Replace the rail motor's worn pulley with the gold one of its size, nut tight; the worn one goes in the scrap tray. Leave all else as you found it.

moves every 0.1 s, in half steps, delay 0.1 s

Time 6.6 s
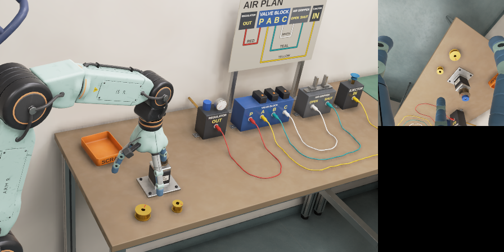C534 R497724522500600499452501588142t500418647i571541647m429541647e435639466

hold
B500502500
B501506500
B502512500
B502518500
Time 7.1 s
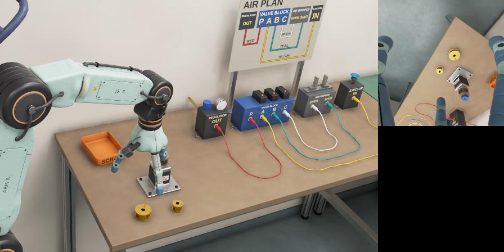C534 R497724523500600499452500588142t500418647i571541647m429541647e435639467

B503524500
B504528500
B504531500
B504533500
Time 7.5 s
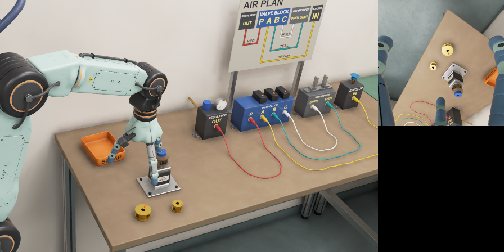C534 R492724534500600499452501588142t500418647i571541647m429541647e431639477

B504535500
B505534500
B505533500
B504531500
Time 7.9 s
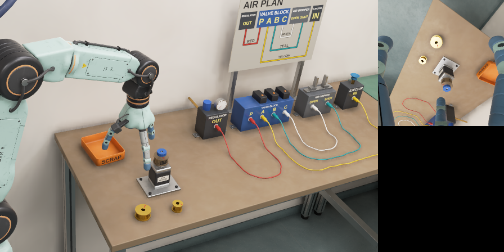C534 R487724548500600499452501588142t500418647i571541647m429541647e426639491

B503528500
B503523500
B503519500
B502513500
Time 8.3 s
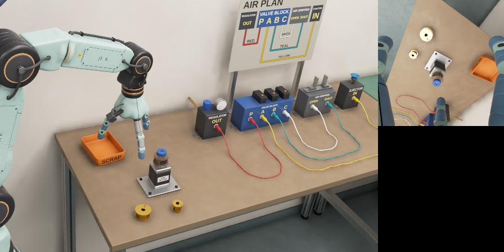C534 R482724559500600499452501588142t500418647i571541647m429541647e421639502

B501507500
hold
hold
hold
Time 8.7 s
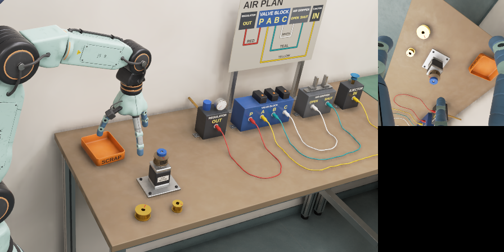C534 R482724562500600499452501588142t500418647i571541647m429541647e420639506

hold
hold
R505502507500520500500t500511500i491495500m509495500
R513502514500540500500t500512500i490494500m510494500
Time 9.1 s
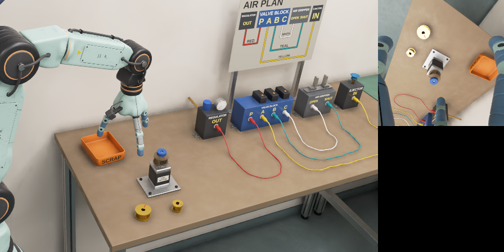C534 R482724562500600499453501589142t500419647i570541647m430541647e420639506

R520502521500552500500t500510499i491495499m509495499
R521504524500560500500t500507499i491495499m509495499
R519504523500562500500t500506500i490494500m510494500
R519504523500562500500t500506500i489494500m511494500
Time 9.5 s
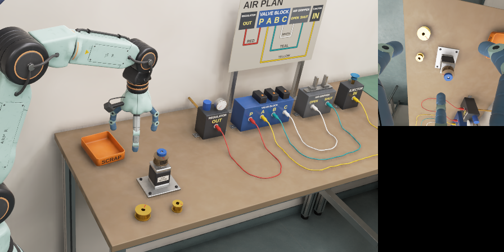C534 R486725567500600499494501600116t500433646i557533646m443533646e424640510

R521504524500560500500t500506500i489494500m511494500
R520504525501562498500t500507500i490494500m510494500
R520504525501562498500t500508500i490494500m510494500
R521504524500564500500t500508500i490494500m510494500
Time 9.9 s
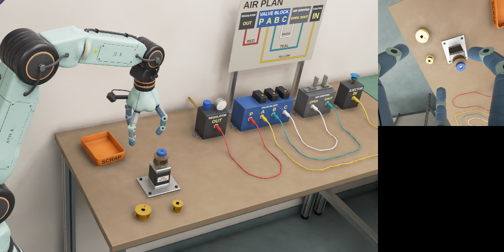C534 R490726572500600499540501592091t500441646i544525647m456525647e428643514

R521504524500562500500t500509500i490494500m510494500
R521504524500562500500t500509500i490494500m510494500
R520504525501562498500t500511500i490494500m510494500
R520504525501564498500t500512500i496498500m505498500
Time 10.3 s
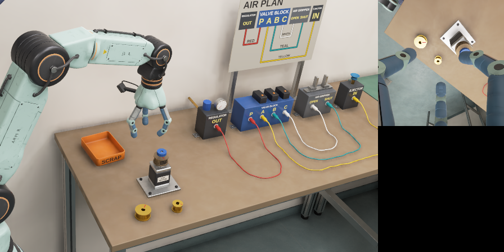C534 R495727577499600498577502564065t500453647i532518647m468518647e433646519

R519504523502564501500t500512500i496498500m504498500
R519504523502564501500i499500500m501500500
R519508523501566498500t500507498i487492496m513492496
R519510523501570498500t500504500i499499500m501499500
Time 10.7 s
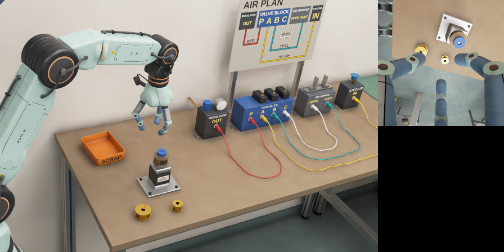C534 R499728582499600499598501520049t500466646i527516647m473516647e437649523

R519510523500574500500t500509498i490494497m510494497
R519514520500576500500t500501501i505503502m495503502
R517518519500578500500
R515522518500582500500
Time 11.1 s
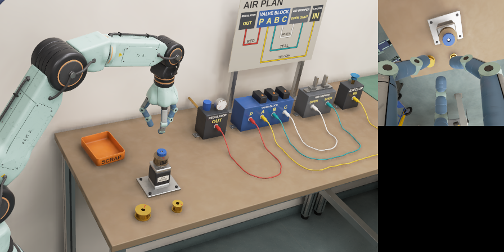C534 R504731587499600499593500464037t500472646i522513646m478513646e442653528

R512524516501582498500
R511526513501582498500
R508528509500580500500
R508530507500576500500
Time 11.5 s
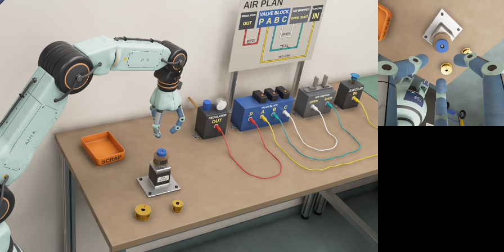C534 R506736590499600499555500416044t500470646i526515647m474515647e445656531

R506530506500574500500
R502530504500568500500
R502532501501566498500
R500532500501564498500
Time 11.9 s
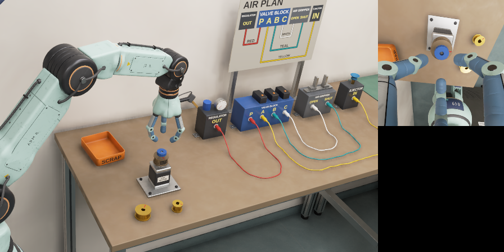C534 R507743591499600499503499400044t500470646i526515647m474515647e447659533

R500530500500564500500
R500530500500560500500
R500526500500550500500
R500518500501538498500
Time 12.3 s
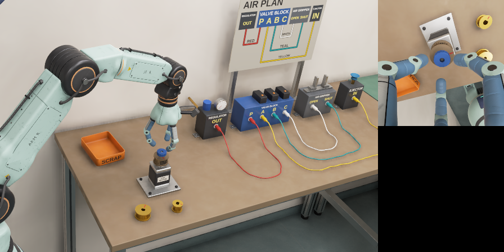C534 R507750591500600499457499410044t500470647i526515647m474515647e448660534

R500510500501520498500
hold
hold
hold
R498512499
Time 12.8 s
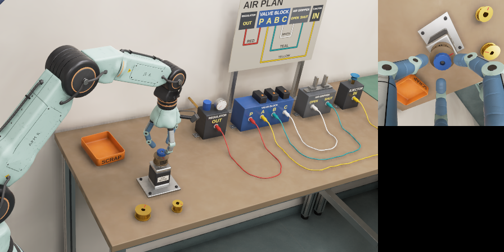C534 R507751591500600500446500416044t500470646i526515647m474515647e448660534

R498524496t500506500i494497500m506497500
R499528497t500504499i495497498m505497498
R498524499t500514495i482489492m518489492
R500514500t500504500i496498500m504497500
